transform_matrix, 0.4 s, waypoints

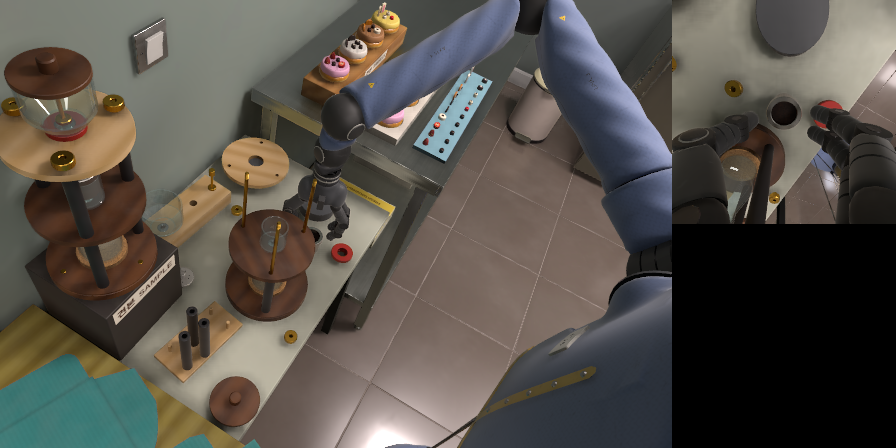R 708 -159 829, 0 -1 -100, -82 -57 0, 67, tips 0 -45 176, 15 44 178, -15 44 178. Camera 298 517 1816, 29 -56 -77, -75 -64 18
matrix: 0.574 -0.819 0.000 0.708 -0.819 -0.574 -0.005 -0.159 0.004 0.003 -1.000 0.829; gripper: 0.067; thumb: 0.000 -0.045 0.176; index: 0.015 0.044 0.178; middle: -0.015 0.044 0.178

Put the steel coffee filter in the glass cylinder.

matrix: 0.567 -0.824 0.000 0.708 -0.824 -0.567 0.004 -0.158 -0.003 -0.002 -1.000 0.800; thumb: 0.000 -0.046 0.176
